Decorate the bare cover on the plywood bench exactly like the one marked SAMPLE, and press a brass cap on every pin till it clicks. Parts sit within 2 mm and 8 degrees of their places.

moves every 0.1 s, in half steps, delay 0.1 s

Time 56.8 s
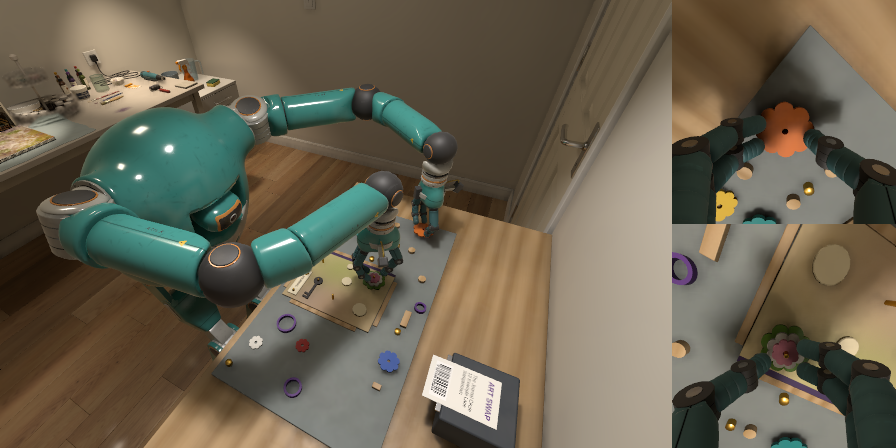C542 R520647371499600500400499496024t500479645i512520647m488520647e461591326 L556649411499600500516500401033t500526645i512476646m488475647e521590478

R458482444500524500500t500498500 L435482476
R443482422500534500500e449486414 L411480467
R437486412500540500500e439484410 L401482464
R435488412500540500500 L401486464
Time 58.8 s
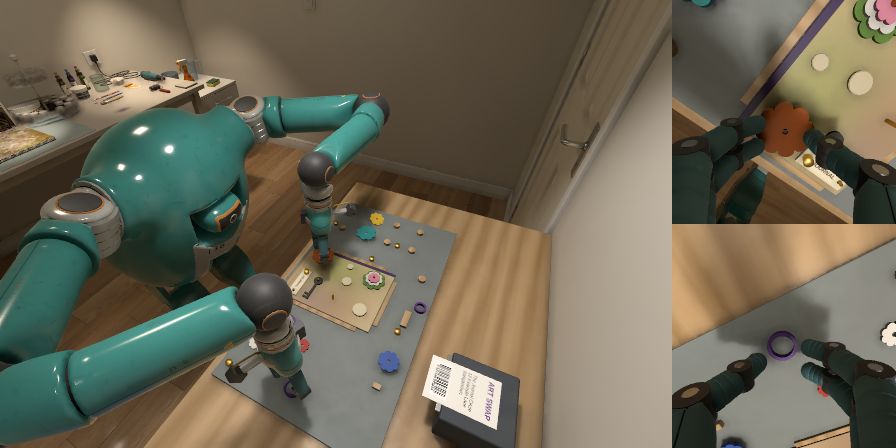C542 R475646311500600499437500578030t500476646i512523647m488523647e408586280 L488646388499600500516500401033t500526645i512476646m488475647e522587455

R502526502 L498508498
R500522500498500500500 L500510500
R500516500 L500514502
R500510500t500505500i500495500m500496500 L500516500
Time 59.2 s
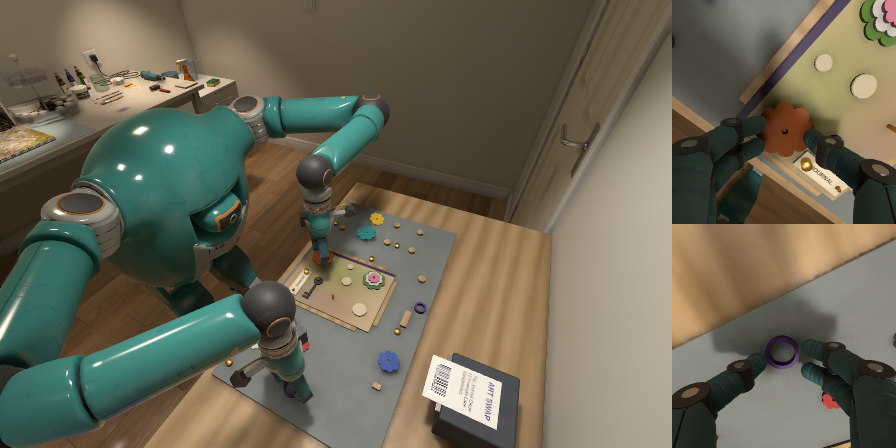C542 R476651311499600499437500577030t500476646i512523647m488523647e409588280 L487647387500600500520500402033t500526645i512476646m488475647e522588454

Ri500494500m500495500 L500516500
Rt500505500m500495500 L500516500
R500500500t500505500i500494500m500495500 L500512500
Rt500505500i500494500m500495500 L500508500
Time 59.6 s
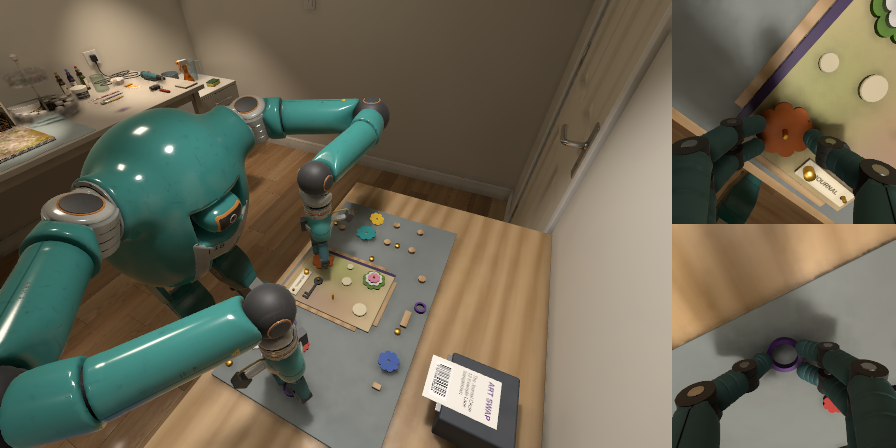C542 R476652311499600499437501578020t500481646i512518647m488518647e409589280 L487651387500600500520500402033t500526645i512476646m488475647e522590454

Rt500505500i500494500m500495500 Lt500498499i500499500m500501499
Rt500505500i500493499m500495500 Lt500503500i500495500m500497500
Rt500501500i500497499m500499500 Lt500506500i500493500m500494500
Rt500504498i500495498m500497499 Lt500507500i500493500m500494500
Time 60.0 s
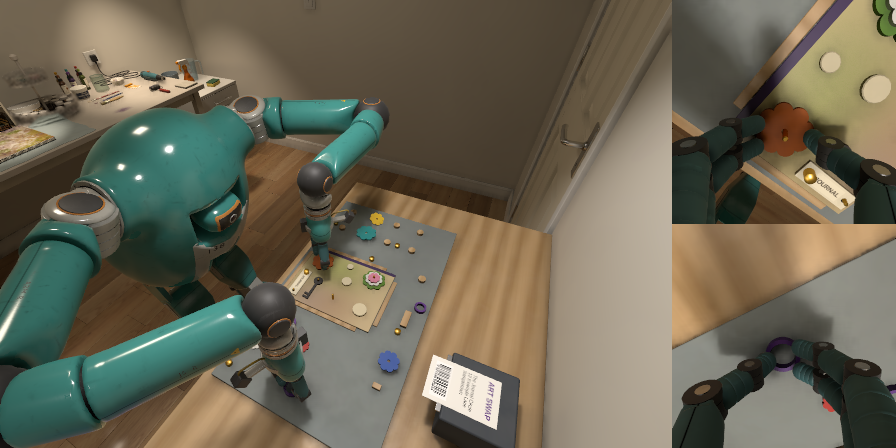C542 R476652311499600499437501578013t500484646i512515648m488515647e409589280 L487652387500600500520500402035t500526645i512474646m488474646e522591454

Rt500506497i500493497m500496498 Lt500507500
Lt500505500
hold
Lt500500501
Lt500499500
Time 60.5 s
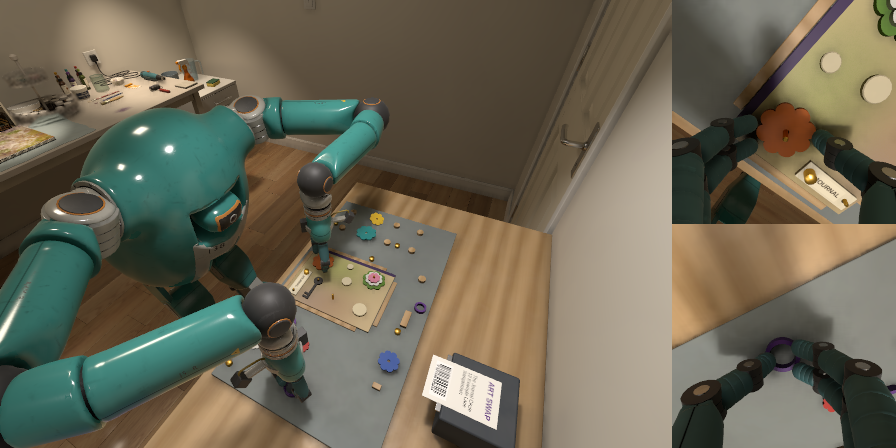C542 R476652311499600499437501578014t500484646i512515647m488515647e409589280 L487652387500600500520500402048t500534646i512468646m488469646e522591454

L500498498
R500494500 L500488498t500499500
R502484502 L502480502t500501500i500498500m500498500
R507480514 L512476512500502500500
R513482532 L529478525500504500500
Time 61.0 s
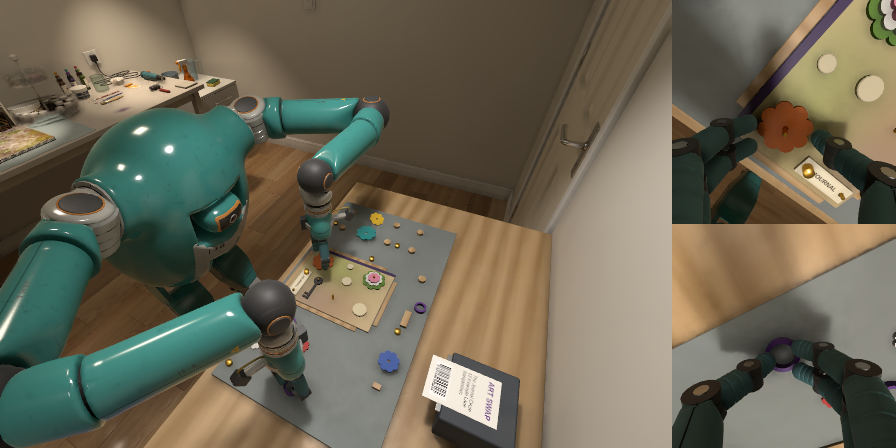C542 R476650312499600499437501578014t500484646i512515647m488515647e409588280 L488649388500600500520500402048t500533645i512468646m488468646e522590455

R524482557e549494518 L554478544500508500500t500501500
R535480577e565496526 L572478561500512502500
R539482587e571498531 L583484569500514502500
R539488589e573498537 L583494569502514500500
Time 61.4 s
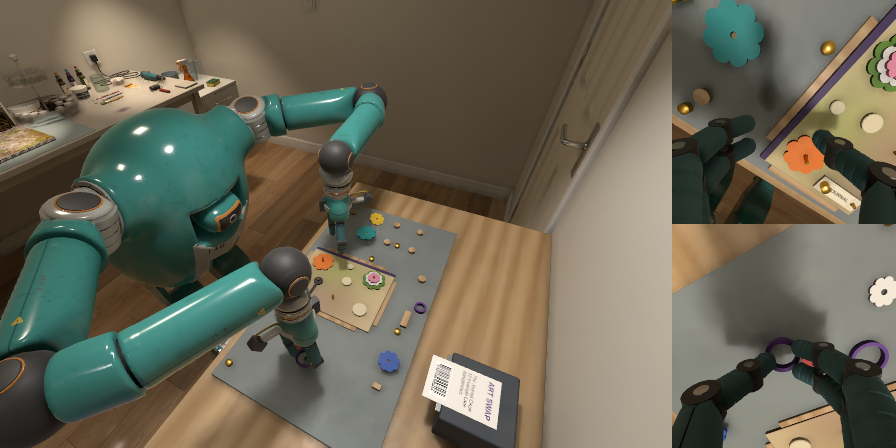C542 R482646325499600499437501578014t500484646i512515647m488515647e418587284 L500644398499600499513500401050t500534645i512467646m488467646e522586468

R539490587 L572498559500512500500
R539494587502500500500 L558504550500510500500
R539496589 L541508534500508498500
R539500587 L523510519
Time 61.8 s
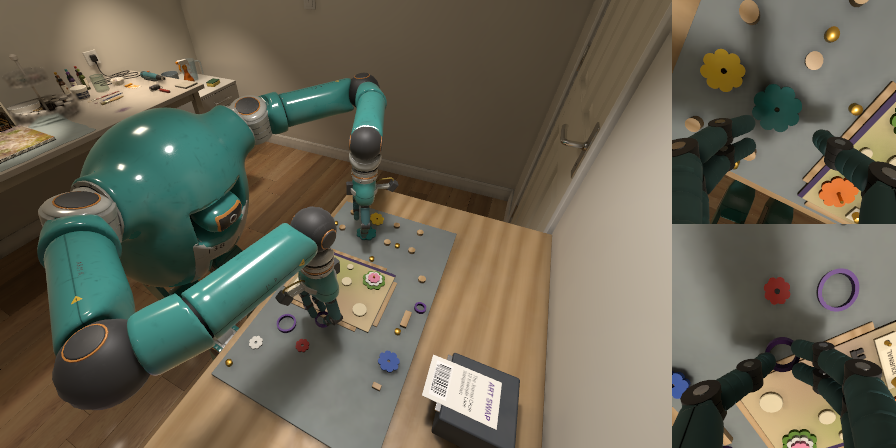C542 R491644344499600499437500578014t500484646i512515647m488515647e434587293 L515644410499600500504500400050t500534645i512467646m488467646e519585485

R539500587 L510506508
R537500585
R533500577e548496558
R528502563e538496551
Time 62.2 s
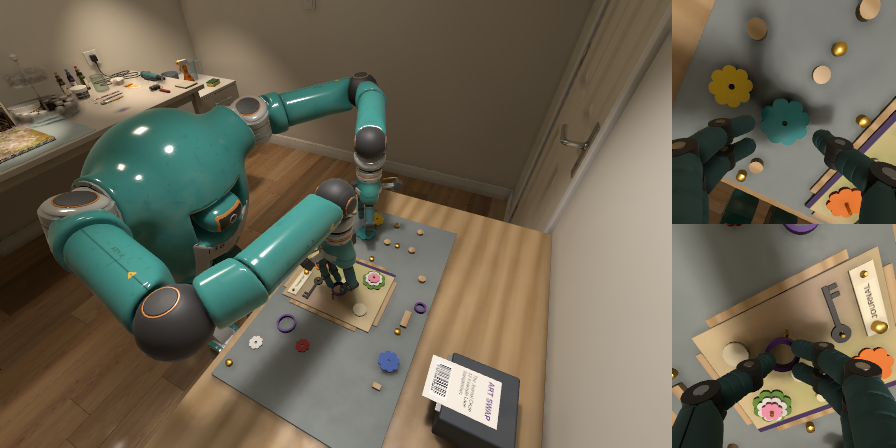C542 R499644363499600499437500577014t500484646i512515647m488515647e448589306 L517645412500600499503499400050t500534645i512467646m488467646e518585487

R520512543e523504533
R511522524
R504518510
hold
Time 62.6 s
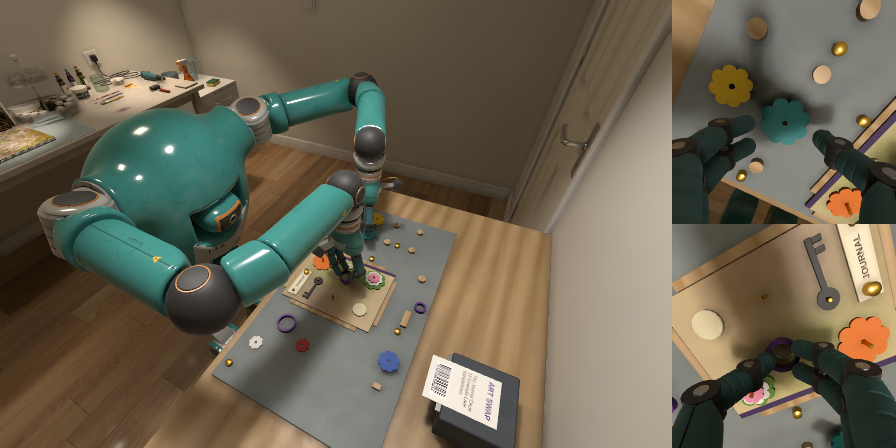C542 R503647371499600499437500578014t500484646i512515647m488515647e455589315 L517645412500600500503500400050t500534645i512467646m488467646e518585487

hold
hold
R500502500 L500510500502502502500t500499500m500501500
R500506500500500502500 L502522500t500495499i500503500m500503500
R500512500 L502526500t500499500i500500501m500501500
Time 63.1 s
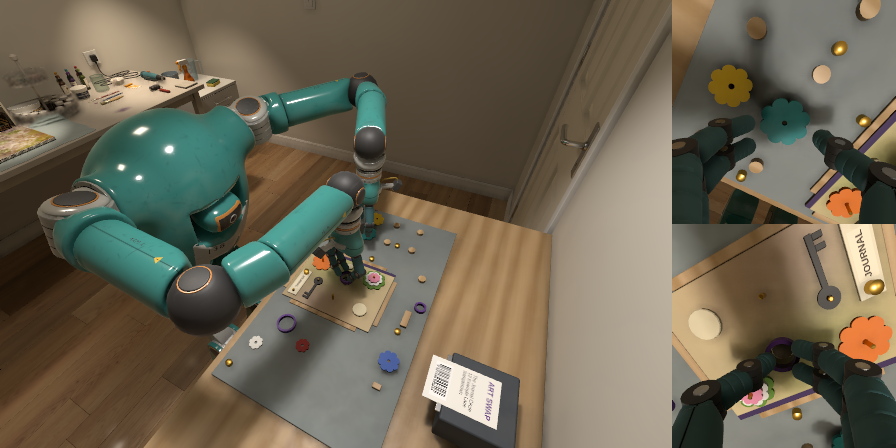C542 R503647371500600499437501578014t500484646i512515647m488515647e455590315 L517646412499600500503500400050t500534645i512467646m488467646e518586487

R500514500 L500522500t500496500i500503500m500503500
R498512500 L500516500t500499500
R498510500 L500510500t500498500
R500506500 L500504500t500501500i500501500
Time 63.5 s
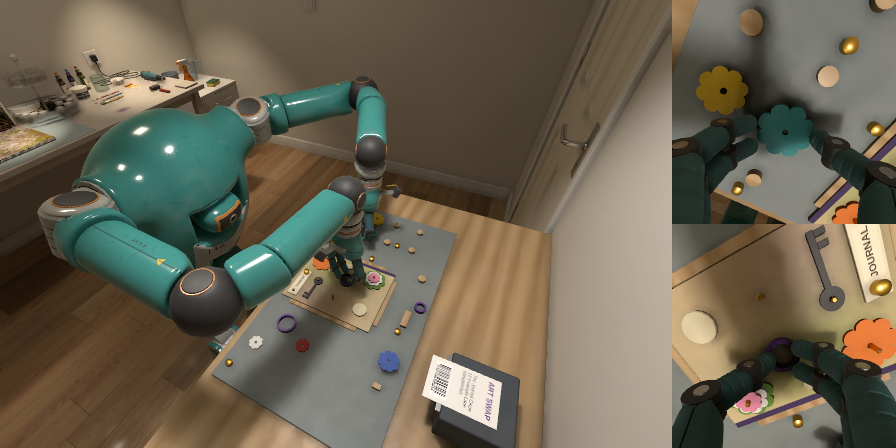C542 R503650371499600499437500577014t500484646i512515647m488515647e455591315 L517651412499600501502501400044t500531645i512469646m488469646e519588487

Lt500501500
Ri500494498 Lt500497500i500503500m500504500
Rt500504498i500496498m500498499 Lt500496500i500504500m500505500
Rt500499499i500501499m500502499 Li500504500m500501500
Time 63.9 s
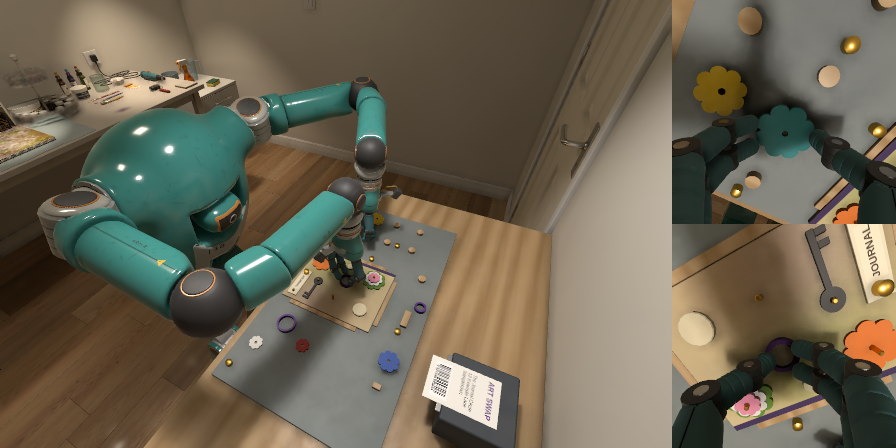C542 R503651371499600499437500578014t500484646i512515647m488515647e455592315 L517651412499600500502500400043t500531645i512470646m488470646e519588487

Rt500496500i500504499m500504500 Lt500496500i500504500m500499500
Rt500495500i500505499m500505500 Lt500496500i500504500
Lt500496500i500504500
Rt500498500 Lt500496500i500504500m500499500
